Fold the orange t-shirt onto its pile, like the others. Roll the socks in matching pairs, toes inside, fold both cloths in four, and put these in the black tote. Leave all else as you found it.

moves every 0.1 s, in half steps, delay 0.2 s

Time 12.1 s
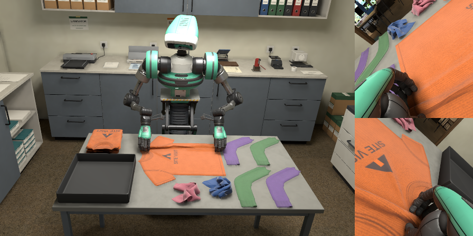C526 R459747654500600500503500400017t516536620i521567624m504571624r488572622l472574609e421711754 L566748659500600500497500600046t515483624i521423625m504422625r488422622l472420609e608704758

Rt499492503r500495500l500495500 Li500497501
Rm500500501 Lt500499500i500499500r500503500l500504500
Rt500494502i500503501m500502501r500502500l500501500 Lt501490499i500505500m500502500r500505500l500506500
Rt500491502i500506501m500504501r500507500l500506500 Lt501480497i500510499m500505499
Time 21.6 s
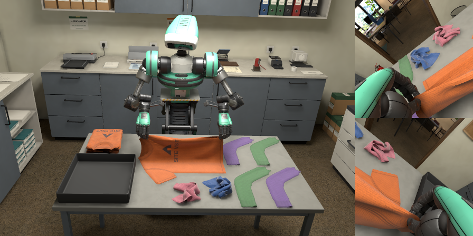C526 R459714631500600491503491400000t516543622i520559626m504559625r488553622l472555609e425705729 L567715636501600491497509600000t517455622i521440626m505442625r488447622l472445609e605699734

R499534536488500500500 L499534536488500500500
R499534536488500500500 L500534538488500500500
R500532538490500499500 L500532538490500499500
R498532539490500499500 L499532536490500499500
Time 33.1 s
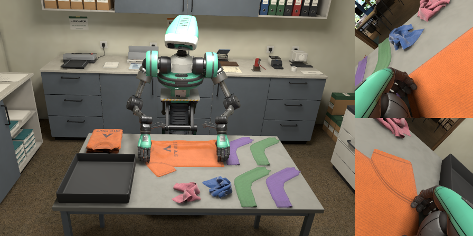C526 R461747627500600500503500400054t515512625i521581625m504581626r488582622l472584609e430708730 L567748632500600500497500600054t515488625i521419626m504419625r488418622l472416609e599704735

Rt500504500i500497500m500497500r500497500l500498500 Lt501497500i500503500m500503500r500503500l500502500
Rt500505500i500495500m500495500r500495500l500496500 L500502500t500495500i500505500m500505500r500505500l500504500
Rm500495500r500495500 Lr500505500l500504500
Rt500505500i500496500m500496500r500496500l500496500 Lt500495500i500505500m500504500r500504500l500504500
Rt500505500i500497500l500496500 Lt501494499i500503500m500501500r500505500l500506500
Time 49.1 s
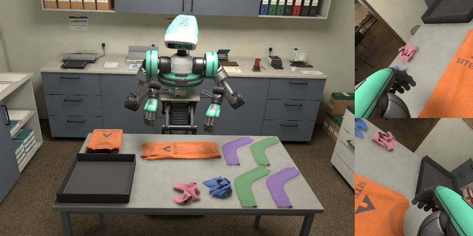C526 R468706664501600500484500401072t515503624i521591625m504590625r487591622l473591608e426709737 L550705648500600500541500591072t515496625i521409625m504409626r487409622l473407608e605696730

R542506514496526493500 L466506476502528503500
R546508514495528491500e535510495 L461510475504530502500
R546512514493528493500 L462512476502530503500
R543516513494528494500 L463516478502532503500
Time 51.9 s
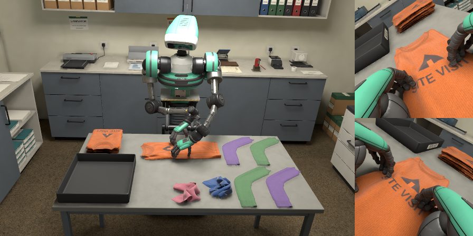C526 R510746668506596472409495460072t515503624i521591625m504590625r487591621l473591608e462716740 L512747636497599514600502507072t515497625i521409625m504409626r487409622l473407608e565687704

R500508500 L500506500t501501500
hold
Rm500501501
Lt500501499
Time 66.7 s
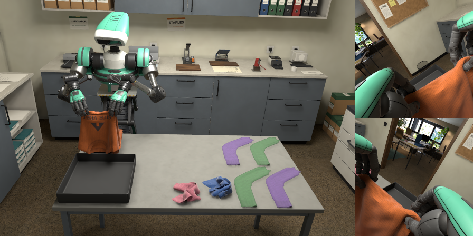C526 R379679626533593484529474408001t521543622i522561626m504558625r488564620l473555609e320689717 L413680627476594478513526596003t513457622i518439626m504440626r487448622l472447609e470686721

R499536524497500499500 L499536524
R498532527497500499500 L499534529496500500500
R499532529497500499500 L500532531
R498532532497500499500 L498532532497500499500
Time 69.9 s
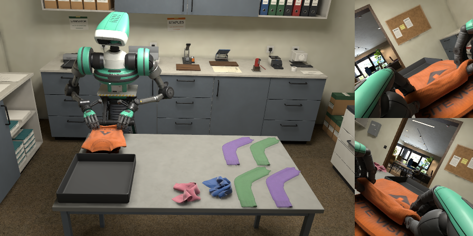C526 R376728682542579456524443421001t521543622i522561626m504558625r488564620l473555609e303709794 L411729684471580448511557581003t514457622i518439627m504440626r487448622l472447609e482709794

hold
hold
hold
hold
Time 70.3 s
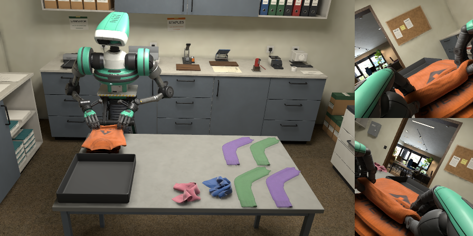C526 R376729683542579456524443421001t521543622i522561626m504558625r488564620l473555609e304709794 L411730685471580448511557581003t514457622i518439627m504440626r487448622l472447609e482709795

L498502501
L497502499
hold
hold
hold
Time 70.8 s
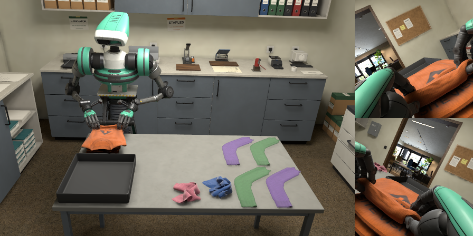C526 R376729683542579456524443421001t521543622i522561626m504558625r488564620l473555609e303709794 L410730685471580448511557581003t514457622i518439627m504440626r487448622l472447609e481709795

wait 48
R499500503 L499500503
R499500506 L500500504
R498500508 L500498507498498501500
R498500508 L498498508
R498500508 L496500509500500500500
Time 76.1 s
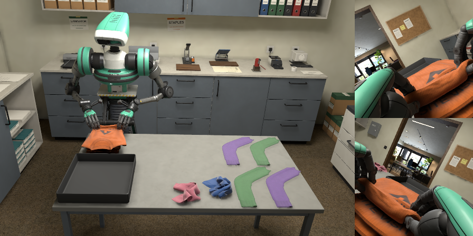C526 R376729684542579456524443421001t521543622i522561626m504558625r488564620l473555609e303709795 L410730685471580448511557581003t514457622i518439627m504440626r487448622l472447609e481709795

R498500508 L498500508
R498500508 L500500507
L499500506
R499498503
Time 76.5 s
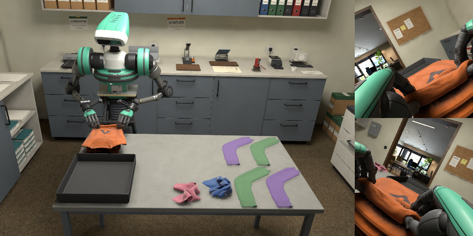C526 R376729686542579456524443421001t521543622i522561626m504558625r488564620l473555609e303708797 L410730687471580447511557581003t514457622i518439627m504440626r487448622l472447609e480709798

hold
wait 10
Rt498519491i498482494 Lt504481492i502519493m500510496
Rt497517492i498484494m501494497 Lt503486495i502516495m500508497
Rt497516493 L501498502t503488496i501515495
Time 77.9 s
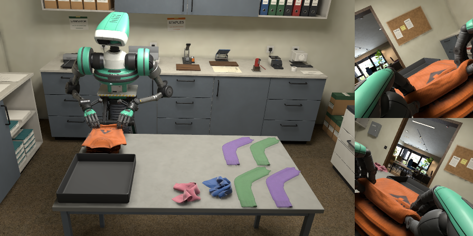C526 R375729686542579456524443421001t521543622i522561626m504558625r488564620l473555609e303707797 L410730687471580447511557581003t514457622i518439627m504440626r487448622l472447609e480709798

R501500502t497508497i500489496m500496499r499499501l500502500 Lt502494498i500511496m500505497r500498500l500497500
Rt495497501i500495499m500499500r499497501l500505500 Lt501502500i500504498m500502498r500494500l500494500
Rt495492502i500498499m500501500r500496501l500506500 Lt500506501i500501499m500500499r500493500
Rt495493502 Lt500505501r500494500l500495500
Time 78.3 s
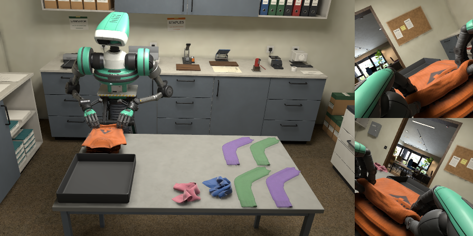C526 R376729686542579456524443421002t520542622i521561626m504558625r488563620l473555609e303707797 L410730688471580447511557581004t515459623i521440627m504441627r487448622l472446609e480708798

Rt496495501 Lt500504501l500497500
Rt498494500i501503500m500503500r500503500l500504500 Lt501506501i500497500m500498500r500496500l500495500
R498500501t500496500
R498498501t501499500 Lt500502500
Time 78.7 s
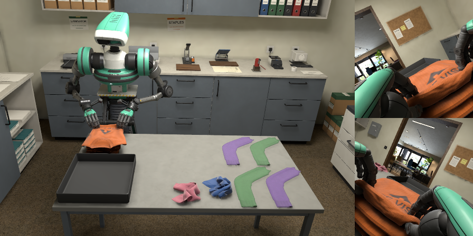C526 R376729686542579456524443421010t515534625i521559625m504559625r488560621l473561609e303707797 L410730688471580447511557581010t515466624i521441626m504440626r487441622l472439609e480708798

Ri500501500
Rt501498500i500504500m500503500r500503500l500503500 Lt500502500i500497500m500496500r500496500l500497500
L499498503
hold
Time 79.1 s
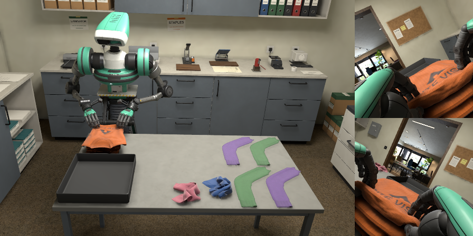C526 R375728687542579456524443421016t515531625i521562625m504562625r488563621l473565609e303707798 L410730688471580447511557581017t515470625i521438626m504438626r487438622l472436609e480708798

Rt500499500
Rt500497500i500503500m500504500r500503500l500503500 Lt500503500i500497500m500497500r500498500l500497500
R498498501 L500498500r500497500l500496500
Rt500496500i500503500m500504500r500504500l500504500 Ll500497500e507496496
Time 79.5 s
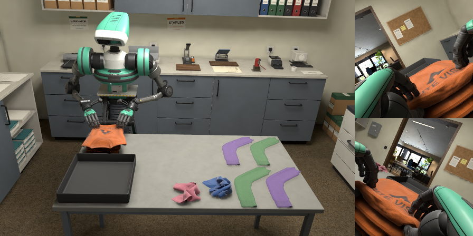C526 R375728687542579456524443421021t515529624i521565625m504565625r488566621l473567609e303707798 L410730688471580447511557581022t515472625i521435626m504435626r487434622l472433609e480708799

R499498503t500496500i500504500m500504500r500504500l500504500 L503496501t500504500i500496500m500496500r500496500l500496500
R499498503t500496500r500504500l500504500 Lt500503500i500497500m500498500r500498500l500498500
R498496501t500495500i500505500m500505500r500505500l500505500 L501498502t500506500i500494500m500494500r500495500l500494500
R497494499m500503500r500503500 L503496501502500499500t500502500i500498500m500498500r500498500l500498500
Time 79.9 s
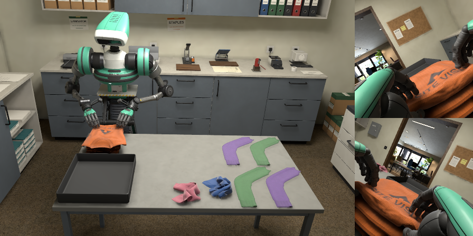C526 R375728687542579456524443421032t515523624i522571625m504571625r488571622l473573609e302707798 L410729688471580447511557581031t515476625i521430626m504430626r487429622l472428609e482708798

R492490498507500503500t500495500i499505500m500505500r500504500l500505500 L507490500506502499500t500506500i500495500m500494500r500494500l500494500
R483484499513502506500m500503500l500503500 L516484500513504499500t500502500i500498500m500498500r500498500l500498500
R472474496517502508500t500495500i500504500m500504500r500504500l500504500 L531474500520504497500t500506500i500495500m500495500r500494500l500495500
R465466496518502510500m500503500r500503500l500503500 L538468500521504496500t500502500i500498500m500499500r500498500l500499500
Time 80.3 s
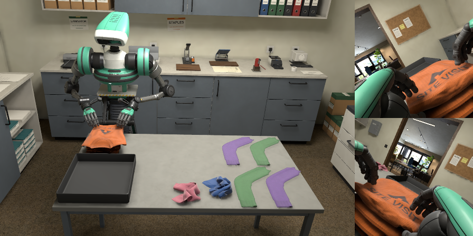C526 R373726687540582459525448419043t515518624i521576625m504576625r488576622l472579609e301706797 L412727688471583452512553584041t515481625i521425626m504425626r487424622l472422609e486706795

R464462494519502512500t500496500i500503500m500504500r500504500l500504500 L537464499522504494500t500505500i500495500m500496500r500495500l500495500
R470464493520502514500 L533464496523502491500
R478466488522502517500i500502500 L527464490523502488500
R482466483523502521500 L523466484526502484500
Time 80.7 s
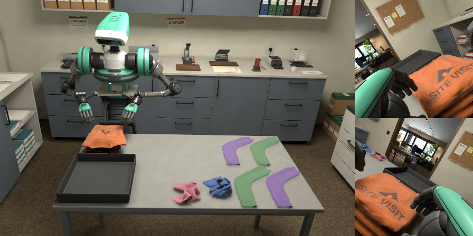C526 R366720687534589470527460413050t515514624i521579625m504580625r488580622l472582609e295704791 L419721689474590464516540590048t515485625i521421626m504422626r487421622l472419609e497699787

R484466474524502523500 L521466477527502483500
R487466468524502520500 L520464471527502483500
R489464462524502520500 L519462462526500482500
R491464459523502521500 L517462459525500483500
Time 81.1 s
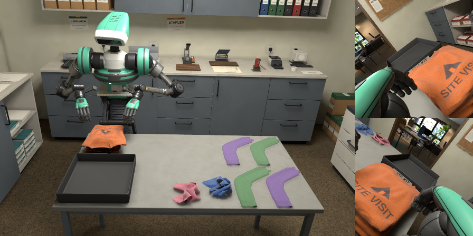C526 R362713683519597485531479407052t515513624i521580625m504581625r488581622l472583609e293705774 L425714685484597482520521596052t515487625i521420626m504420626r487419622l472417609e501695772

R494464452524502523500 L515462456526502484500
R495466454521502520500 L512464455524502485500
R499472463517502516500 L509470464519502489500
R500482477509502511500 L507480477511500491500
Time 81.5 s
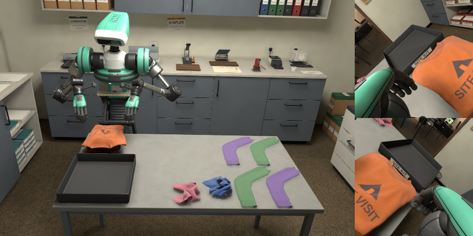C526 R359705673502600504530503405052t515513624i521580625m504581625r488581622l472583609e299701744 L429706676498600503522497597052t515487625i521420626m504420626r487419622l472417609e494693748

R501490490503500505500 L504490491504500495500
hold
L498500501
hold
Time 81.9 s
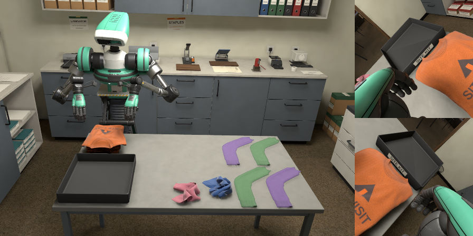C526 R359703670497600509529509405052t515513624i521580625m504581625r488581622l472583609e302699738 L430703673502600509522491597052t515487625i521420626m504420626r487419622l472417609e492691742

R502500492502502499500m500499500l500499500 L498500492501500502500i500501500r500501500l501501500
R510502475506502499500 L490500473507498503500
R517504455512504497500t500501500i500499500r500499500 L484502451512494504500t500499500l500501500
R522508433517508494500 L478508429518492506500
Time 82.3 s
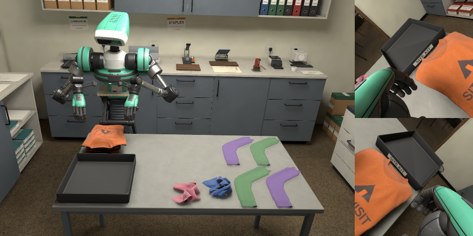C526 R359703669498600510529510405052t515513624i521580625m504580625r488581622l472583609e302699737 L429703672501600509522491597052t515487625i521420626m504420626r487419622l472417609e491692742

R526512423522508494500t500502500l500499500 L474512420521492508500t500498500i500501500m500501500r500501500l500501500
R529514426522508494500t500506499i500497500m500499500r500499500 L474514422521492508500
R528516431520508495500t500501500i500500501m500500501r500499500l500499500 L475516429519492507500t500498499m500501499r500502500l500501500
R523518439520510495500t500505500i500497500m500498500r500499500l500499500 L477518436519492507500i500501500
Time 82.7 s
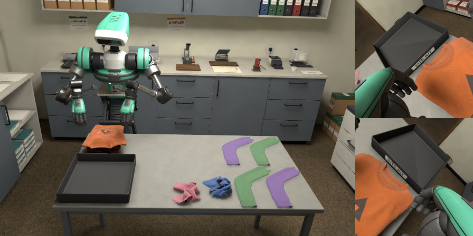C526 R364705655502597524525523406050t515515624i521579625m504580625r488580622l472582609e311696727 L424705657496597524517477596050t515486625i521421626m504421626r487420622l472418609e481690730

R521520443520510495500t500499500i500499500r500499500 L478520441520490509500m500501500l500501500
R521526447517508494500t500499500 L478524445519492507500
R520530452516506495500e531460467 L480530449515492505500
R519536455512506497500e526458470 L481536453512492504500
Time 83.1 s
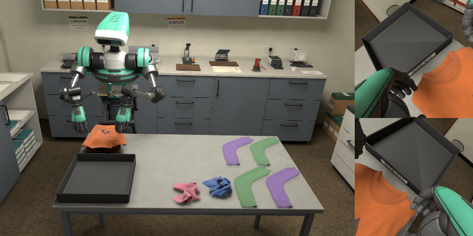C526 R370709643508592539520537409045t515518624i521577625m504578625r488579622l472581609e323688716 L419709644488592538513463592047t515484624i521422626m504422625r487422622l472419609e468684720

R516540457510508496500 L481540458512494504500
R513542464510508496500 L484542463509494504500
R512542474511506498500 L488542472509494504500
R508538486508504498500 L493538485507496503500
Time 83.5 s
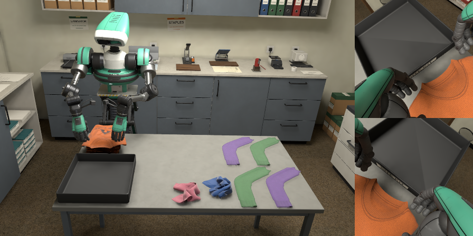C526 R373716633513587548517546413046t515516624i521577625m504578625r488579622l472581609e330679709 L414717635484587547511454588047t515484624i521422626m504422626r487422622l472420609e457677713

R503534493503502498500 L498532492503496501500
R501530497 L500530496500498500500
R502528499 L497526499
R503526501 L499526498
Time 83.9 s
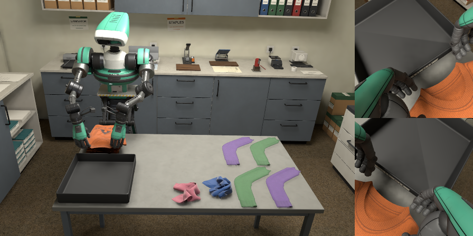C526 R375724631515584553516550415046t515516624i521577625m504578625r488579622l472581609e337674707 L413725632481584551509450586047t515484624i521422626m504422626r487422622l472420609e449673710

R502526499 L499526498
R502524499 L499524498
R500520500 L500520500
R500514500 L500512500
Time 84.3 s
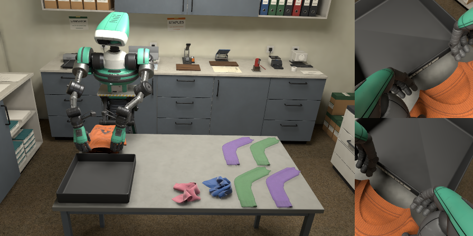C526 R375731630515584552516550415046t515516624i521577625m504578625r488579622l472581609e340674707 L413731632481584551509450586047t515484624i521422626m504422626r487422622l472420609e447673710

R498512501 L500508500
Rm500504501
hold
Rm499506501
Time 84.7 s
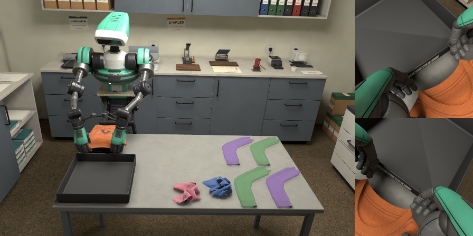C526 R375732630515585551516549414044t515516624i521577625m504574625r488578622l472581609e340674707 L413733632481584550509450586047t515484624i521422626m504422626r487422622l472420609e446673710

hold
Rm499507501
Rr499502500
Rm499508500 L500502496
hold
Rm499508500
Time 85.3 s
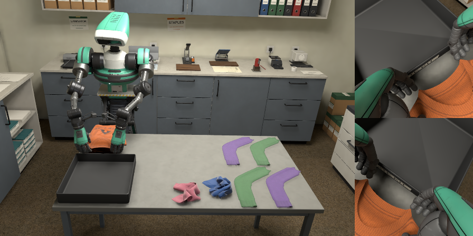C526 R376732630515585550515548414045t515516624i521577625m504575625r488578622l472581609e340675707 L413733632481584550509450586047t515484624i521422626m504422626r487422622l472420609e446673710

hold
Rr501499500
Rm500508501
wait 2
R497508507t500502500i500498500m500503500r500498500l500498500 L501502502t500499501i500503500m500502500r500502499l500501500
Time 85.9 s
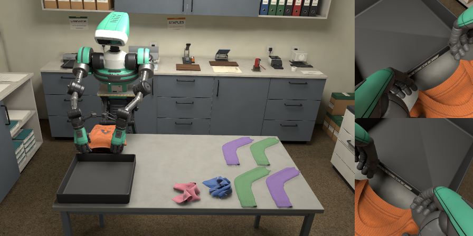C526 R376732630515585550516548414046t515516624i521577625m504578625r488578621l472581609e340675707 L413733632481584550509450586047t515484624i521422626m504422626r487422622l472420609e446672710

R496508509t500505500m500500499r500494500l500493500 L500502504t500497500r500506499l500506500
R496506509t501514498i500493499m500495499 L500502507t501486499i500508499m500504499r500506500l500507500
R496502509t501518496i500491498m500494499r500495500 L500500507t500496500i500505500m500505500l500503500
R498500508t502524493i500487497m500491498r500496500l500497500 L500498507t500497500i500504500m500505500r500502500l500502500
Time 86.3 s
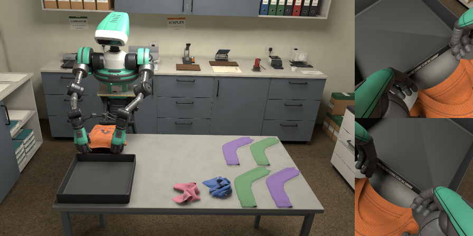C526 R375733631515585551515549414039t515522624i521574625m504577625r488574622l472575609e338677708 L413733633481584550509450586040t515480624i521426626m504424625r487427621l472425609e447675711

R500498507t502521493i500487497m500491498r500496500l500496500 Lt500497500i500504500m500502500r500505500l500505500
Rt501508499i500494500m500494500r500495500l500495500 Lt499500500i500501500m500501500r500501500l500501500
Rt499493503i500500501m500498501r500495500l500494500
Rt498485506i500505502m500500502r500494500l500494500 Lt500502500
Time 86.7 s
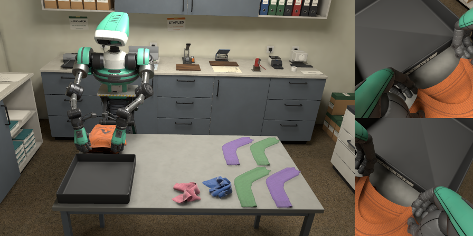C526 R375733633515584552515550415003t517546618i521560622m504567623r488568622l472570609e337678709 L413733634481584551509450586030t515475624i521431625m504429625r487431622l472429609e449676711

Rt499487504i500505502r500497500l501497500 Lt501500500i500501500r500503500l500504500
Rt499491503i500505502m500501501r500501500l501501500 L499500503t501494499i500504499m500502499r500506500l500507500
Rt500493501i500503501r500504500l500504500 Lt500499500i500502500m500502500r500502500l500501500
Rt500495501r500505500l500505500 Lt500497500i500503500r500503500l500503500
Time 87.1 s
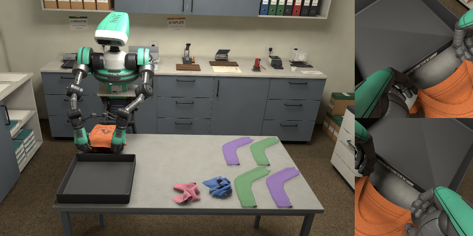C526 R375733633515584552515550415020t515531623i521566625m504567625r488564622l473566609e337678709 L413733634481584551509450586030t516475624i521432625m504429625r487432622l472431609e449677711

Lt500491498i500505499m500503500r500503500
Ri500501500 Lt501487497i500508498m500504499l500504500
Rt500502500i500499500r500495500l500495500 Lt502479494i499512497m500507498r500503500l500503500
R499500503t500508498i500496499m500498499r500493500l500494500 Lt502483494i499510497m500506498r500503500l500503500
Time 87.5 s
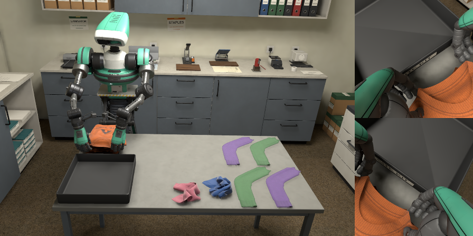C526 R375733633515584552515550415026t515526624i521567625m504568625r488569622l473570609e337678709 L413733634481584551509450586016t516466622i521437624m504433625r487436622l472434610e449677712

Rt500502500i500499500m500499500r500496500l500497500 L499500503t500491497r500503500l500503500
Rt500506499i500497500m500498500r500497500l500497500 Lt499499500i500503500m500502500r500504500l500504500
Rt501510497i500494498m500497499 Lt499505502i501500501m500500501
Rt501513496i500493498m500496499r500498500 Lt499509504i501498502m500498502l500503500
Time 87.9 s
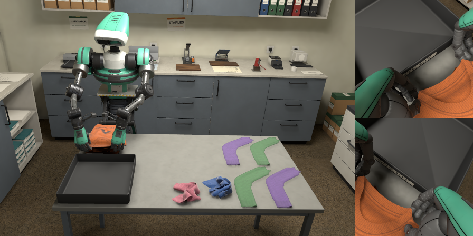C526 R375733633515584552515550415021t515530624i521566625m504566625r488563622l472566609e337679709 L413733634481584550509450586001t517457620i520442623m504438623r487439622l472437610e449677712

Rt501507498r500498500l500498500 Lt499507503i500498501m500499501r500502500
Rt499497502i500500501m500500501 Lm500500501r500502500l500502500
R501498502m500500501 Lt500498500i500502500m500502500r500503500l500502500
Rt500498501i500500501m500499500r500498500l500498500
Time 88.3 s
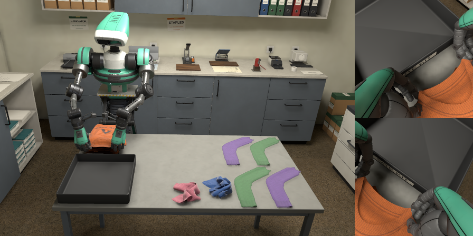C526 R375733633515584552515550415005t516541621i521560624m504563624r488561622l472563609e337679709 L413733634481584551509450586010t516464623i521441625m504437625r487442622l472440610e449677712

Rt500503499i500498499m500497499r500498500l500498500 Lt500493498i500505499m500503499l501502500
Rt501505498i500497499m500497499r500498500l500498500 Lt501491497i500506498m500504499r500501500
Rt500505499i500497499 Lt501491497i500505498r500501500l500502500
Rt500504499i500497500m500498500r500499500 Li500504499
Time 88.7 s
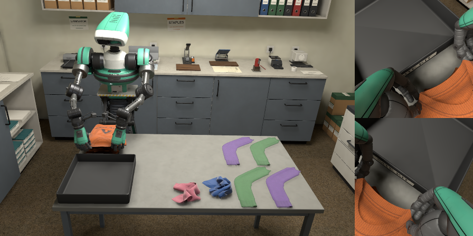C526 R375733633515584552515550415005t516540622i521559624m504561624r488558622l472560609e337679709 L413733634481584551509450586001t516459622i521445624m504441624r487445622l473443610e449677712

Rt500504499l500499500 Li500505499m500501500r500501500
Rt500504499i500496499m500498500r500498500l500498500 Lm500501500r500501500
Rt500505499m500498500 Lt501494498i499506498m500502500r500502500l500501500
Lt501493498
Ri499496499m500498500r500499500l500499500 Li499506498l500501500
Ri499495499r500498500l500498500 Lr500501500l500501500
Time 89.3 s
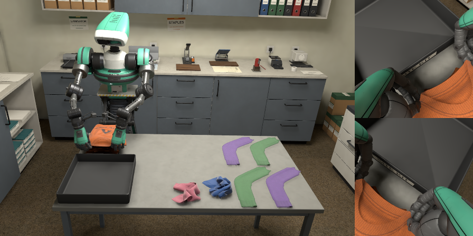C526 R375733633515584552515550415000t516543622i521558624m504558624r488556622l472558609e337679709 L413733634481584551509450586000t515457622i521445625m504444624r487447622l472445610e449677712

Rt500505498 Li500507498m500501500l500501500
Rt501506498i500494498m500498499 L499498503t501493498r500501500
Rt501508497i500493498r500499500 Ll501501500
Rt501506498i500494499 Lt501492497i499508497m500501500r500501500l501501500
Ri500494498m500499500 Lt501492497i499509497m500502500r500501500l500502500
Rt501510496i500492497m500498499l501499500 Lt502492497
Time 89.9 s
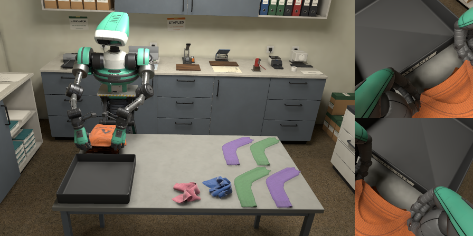C526 R375733633515584552515550415000t516542622i521557625m504556624r488554622l472556609e337679709 L413733635481584551509450586000t515456622i521445625m504446624r487449622l473447610e450678712

Rt501508497i500494498m500499500r500499500 Lt502493498r500501500
hold
Lr500501500
Rt501511496i499492497m500498499 Lt502493497r500501500l500501500
Rt500508498i499494498m500499500 Li500508497m500502499
Rl500499500
Rt501509497i500492498m500499500
Rt501513495i500490496m500497499r500499500
R500500500t502517492i499487495m500495498l500499500
